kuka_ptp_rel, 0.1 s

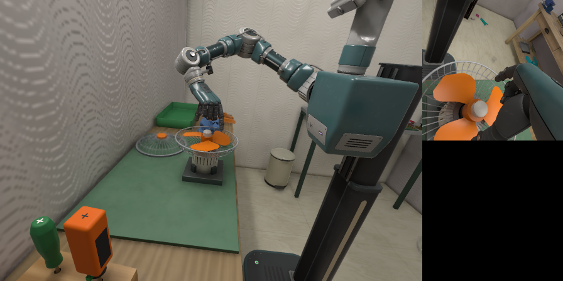R joints 120 31 -124 92 -26 79 77, 451 -52 226, 0 0 -100, -80 60 0, 71, tips 16 -12 123, 15 106 123, 6 43 74, -10 40 66, -21 39 60. Torso joints 683. Base. Camera 420 621 464, 2 -91 -42, -99 -6 8

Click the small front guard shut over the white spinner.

PTP_REL {A1 0.10, A2 0.09, A3 0.03, A4 -0.30, A5 0.05, A6 0.41, A7 -0.12}
GRIP(69.3)
SET_thumb({thumb_x 0.0, thumb_y 4.6, thumb_z 0.5})
SET_index({index_x -0.8, index_y -4.5, index_z 1.2})
